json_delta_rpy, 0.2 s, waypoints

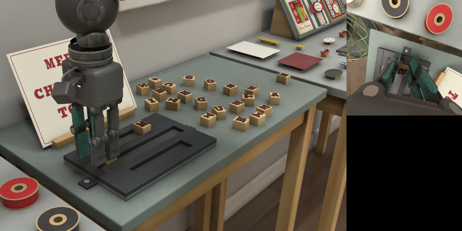R 509 346 821, 0 -1 -100, 91 41 -1, 27. Camera -105 499 1195, 81 -38 -45, -41 -91 2

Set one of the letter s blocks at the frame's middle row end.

{"arm": {"position": {"x": 0.0, "y": 0.6, "z": -10.2}, "grip": 0.00}}
